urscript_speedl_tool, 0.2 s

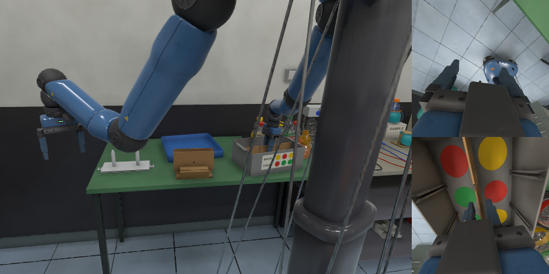R 342 544 1311, -9 100 -2, -35 -1 94, 28. L -444 360 796, 0 100 0, 82 0 57, 94. Base. Camera 636, 1 35 94, 100 -3 0

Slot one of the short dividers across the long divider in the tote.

speedl(in_tool([0.013, 0.002, -0.134, 0.00, 0.00, 0.00]), a=5) # right
rq_move(179) # right
speedl(in_tool([0.000, 0.000, 0.000, 0.00, 0.00, 0.00]), a=5) # left
rq_move(0) # left
set_base([0.000, 0.000, 0.00])
